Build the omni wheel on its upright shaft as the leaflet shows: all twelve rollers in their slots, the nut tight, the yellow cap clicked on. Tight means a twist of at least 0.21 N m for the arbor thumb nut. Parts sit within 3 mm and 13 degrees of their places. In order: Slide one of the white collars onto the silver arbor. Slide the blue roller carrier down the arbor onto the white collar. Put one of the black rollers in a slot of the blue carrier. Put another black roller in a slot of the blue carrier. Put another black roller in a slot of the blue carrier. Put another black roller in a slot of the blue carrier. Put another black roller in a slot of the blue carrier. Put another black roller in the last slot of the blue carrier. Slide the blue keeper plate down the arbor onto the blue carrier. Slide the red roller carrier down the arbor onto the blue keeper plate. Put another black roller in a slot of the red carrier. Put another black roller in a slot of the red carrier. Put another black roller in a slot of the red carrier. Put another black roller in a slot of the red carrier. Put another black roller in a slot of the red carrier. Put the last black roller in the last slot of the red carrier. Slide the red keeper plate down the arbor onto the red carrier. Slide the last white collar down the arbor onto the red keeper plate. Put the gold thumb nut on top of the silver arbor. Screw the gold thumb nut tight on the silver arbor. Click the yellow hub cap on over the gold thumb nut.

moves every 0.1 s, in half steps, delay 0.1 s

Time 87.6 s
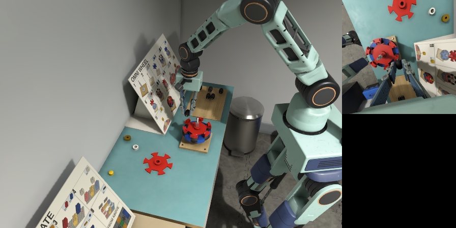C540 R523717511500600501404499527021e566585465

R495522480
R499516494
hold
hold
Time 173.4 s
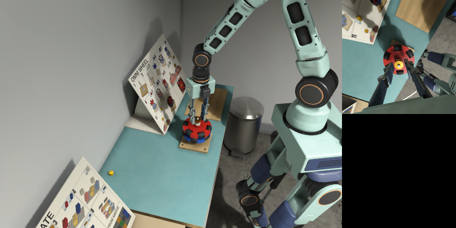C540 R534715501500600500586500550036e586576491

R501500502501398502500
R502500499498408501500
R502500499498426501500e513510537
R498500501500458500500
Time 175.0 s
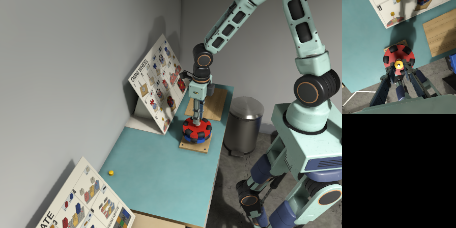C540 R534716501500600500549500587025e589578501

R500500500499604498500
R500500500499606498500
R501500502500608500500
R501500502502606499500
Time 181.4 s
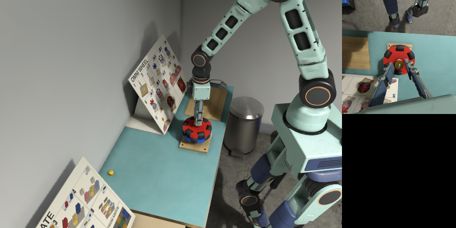C540 R534716501500600500514500401036e581576479

R500500500500424500500
R500500500500456500500
hold
hold
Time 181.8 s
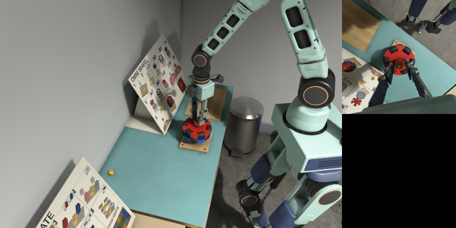C540 R534716501500600500557500418036e583576483

R500500500500500500464
hold
hold
R500500500500502500500
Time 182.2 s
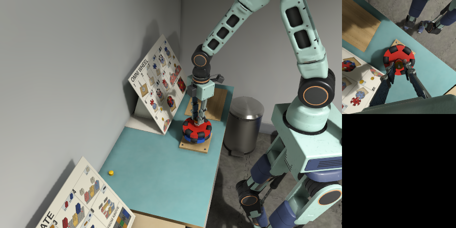C540 R534716501500600500557500418025e583576483

R500500500500506500500
R500500500500532500500
R500500500500560500500
R500500500500582500500
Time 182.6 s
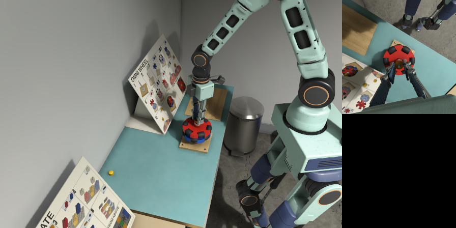C540 R534716501500600500542500409025e582576482

R500500500500596500500
R500500500500598500500
R498500501500598500500
R498500501500600500500
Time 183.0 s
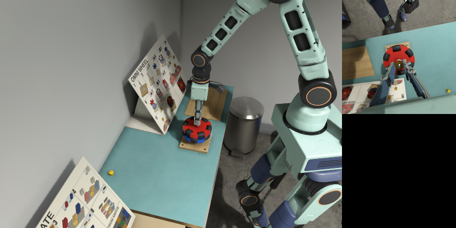C540 R534716501500600500472500404025e581576477

R499500503500600500500
R499500503500600500500
R499500503500602500500
R499500503500600500500
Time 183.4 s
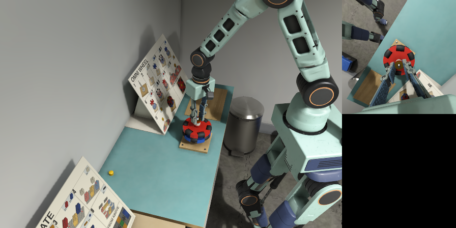C540 R533716501500600500413500450025e578576472

R499500503500600500500
R499500503500600500500
R500500504500600500500
R500500504500600500500
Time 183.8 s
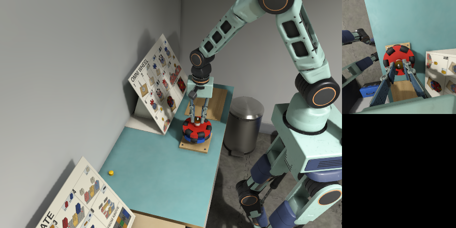C540 R533716501500600499403500524025e576578466

R502500503502600499500
R502500503502600499500e484514458
R502500503502600499500
R502500503502600499500
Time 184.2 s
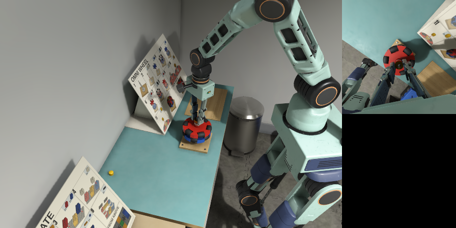C540 R533716501499600499447500585025e573580459

R502500503502598499500
R501500502502588499500
R501500502502576499500
R501500502502566499500
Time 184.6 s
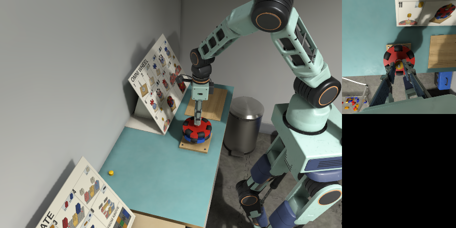C540 R533716501499600500514501599025e570583451

R501500502502558499500
R501500502502550499500
R501500502502542499500
R501500502502524499500
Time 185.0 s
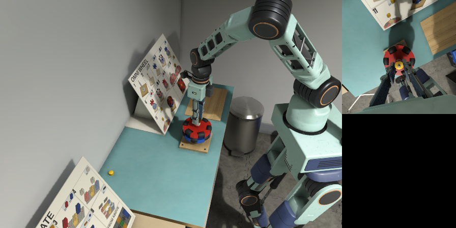C540 R533716501500600500553500585025e568586446

R501500502500508500500
hold
hold
R501500502500516500500
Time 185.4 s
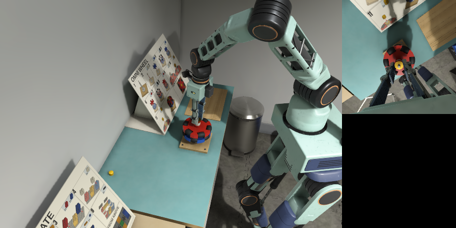C540 R533716501500600500558500581025e567587445

R501500502500528500500
R501500502500520500500
hold
R501500502502504499500
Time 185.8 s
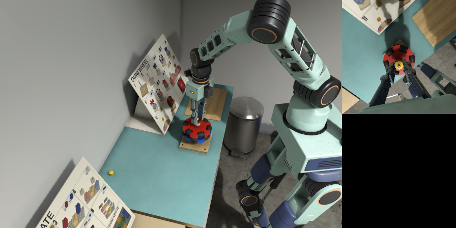C540 R533716501500600500568500573025e567588444

hold
hold
R501500502500516500500
R501500502500528500500
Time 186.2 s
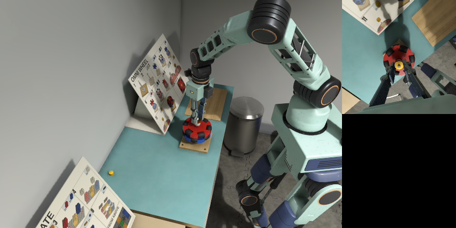C540 R533716501500600500570500572025e567588443

R501500502500522500500
hold
hold
R501500502500502500510
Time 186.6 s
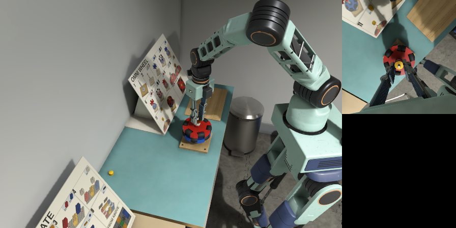C540 R533716501500600500577500563025e566589442

R501500502500502500506
R500500500
hold
R499500498502496499500
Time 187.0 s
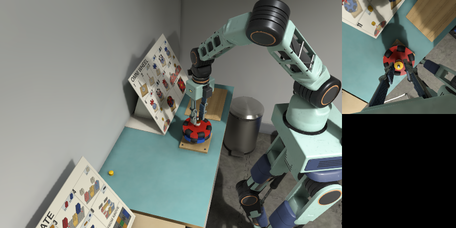C540 R533716501500600500578500563031e566589442

R500500500500470500500
R500500500500440500500
R500500500500422500500
R499500498500412500500
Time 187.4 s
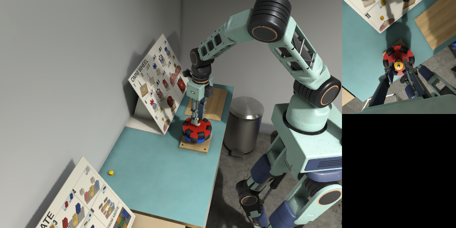C540 R533716501500600500555500584031e567588445

R502500499500410500500
R501500502500408500500
R500500500500410500500
R499500498499408498500
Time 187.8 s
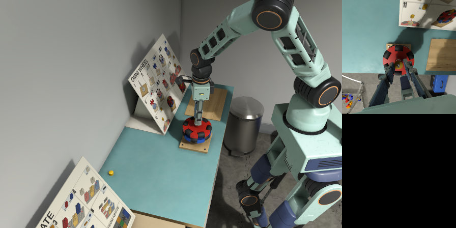C540 R533716501500600500489500599031e570583452

R500500500499410498500
R500500500500408500500
R500500500500408500500
R500498500500410500500
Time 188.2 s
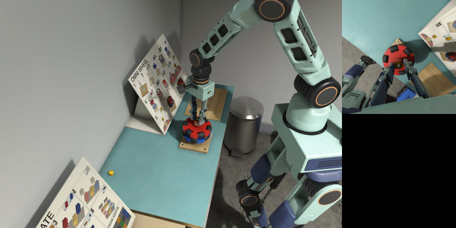C540 R533716501500600500427500569031e573580459

R500500500500410500500
R502500499500412500500
R502500499500416500500
R500496500500428500500
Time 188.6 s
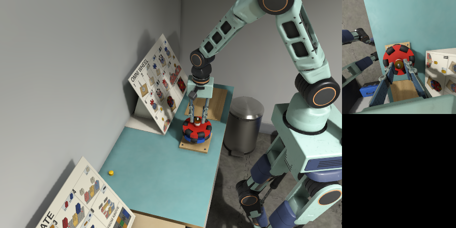C540 R533716501500600500400500507031e576578465

R500478500499458498500
R493458497500484500500
R468454482501488502500
R441466468501480502500
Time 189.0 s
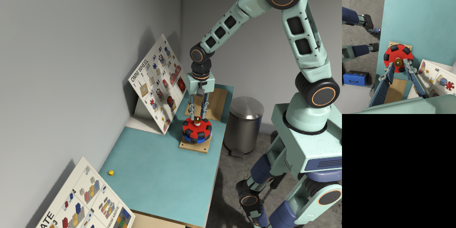C540 R532710501499600501402499479031e580575467

R426494459501472502500
R423516458499468503500
R426528459499466503500
R427530460500466504500
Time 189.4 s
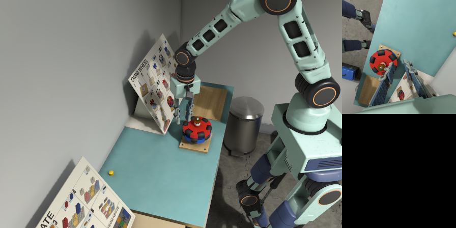C540 R516709492498600501409498458031e576578464

R427532460501468506500
R427532460501466506500
R427530460503466505500
R427530460503468505500
